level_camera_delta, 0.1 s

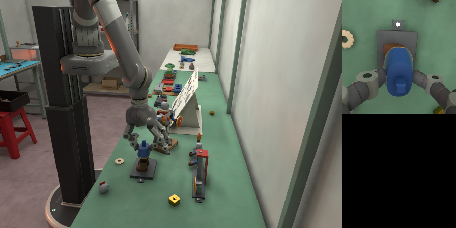R -89 509 832, 7 100 5, 99 -6 -9, 32, tips 0 -29 175, 30 96 176, 0 27 177, -30 95 176. Camera 1425, 1 41 91, 100 -3 0

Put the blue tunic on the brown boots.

R500506500500500500485t500536482i500500500m500446468r500500500
